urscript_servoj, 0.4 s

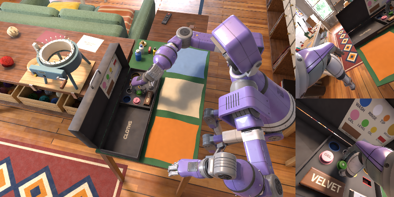R joints 125 16 -93 86 -127 78 -100, 631 14 40, 0 0 -100, 100 -9 0, 35, tips 15 22 124, 24 72 126, 6 72 126, -10 40 66. L joints -15 66 96 118 93 -97 4, 325 482 208, 0 0 -100, -100 0 0, 96, tips 15 12 123, 21 -106 124, 4 -106 125, -13 -107 122. Torso joints 272. Base. Camera 401 717 1096, 13 -53 -84, -98 -18 -4
servoj([2.1864, 0.2809, -1.6311, 1.5019, -2.2085, 1.3659, -1.7412]) # right
rq_move(162) # right
set_thumb([0.015, 0.022, 0.124]) # right
set_index([0.024, 0.072, 0.126]) # right
set_middle([0.006, 0.072, 0.126]) # right
set_ring([-0.010, 0.040, 0.066]) # right
servoj([-0.2685, 1.1591, 1.6779, 2.0561, 1.6232, -1.6951, 0.0762]) # left
rq_move(0) # left
set_thumb([0.015, 0.012, 0.123]) # left
set_index([0.021, -0.106, 0.124]) # left
set_middle([0.004, -0.106, 0.125]) # left
set_ring([-0.013, -0.107, 0.122]) # left
set_torso([0.272])
set_base([0.000, 0.000, 0.0000])

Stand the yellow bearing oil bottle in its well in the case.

servoj([2.2480, 0.2860, -1.5925, 1.5081, -2.1470, 1.4142, -1.7768]) # right
rq_move(157) # right
set_thumb([0.015, 0.021, 0.124]) # right
set_index([0.024, 0.073, 0.126]) # right
set_middle([0.006, 0.073, 0.126]) # right
